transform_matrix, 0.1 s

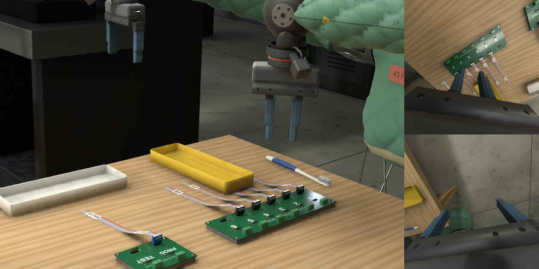R 729 -418 186, 0 0 -100, 0 -100 0, 110. L 764 173 155, 0 1 -100, 75 -66 -1, 30. Camera 1549 973 511, -58 -75 -31, -80 60 4
right matrix: 1.000 0.000 -0.002 0.729 0.000 -1.000 0.002 -0.418 -0.002 -0.001 -1.000 0.186; gripper: 0.110
left matrix: 0.664 0.748 -0.003 0.764 0.748 -0.664 0.007 0.173 0.003 -0.007 -1.000 0.155; gripper: 0.030

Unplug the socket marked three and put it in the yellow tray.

right matrix: 1.000 -0.001 -0.001 0.729 -0.001 -1.000 0.001 -0.418 -0.001 -0.001 -1.000 0.186
left matrix: 0.539 0.842 0.000 0.781 0.842 -0.539 0.000 0.169 0.000 0.000 -1.000 0.144
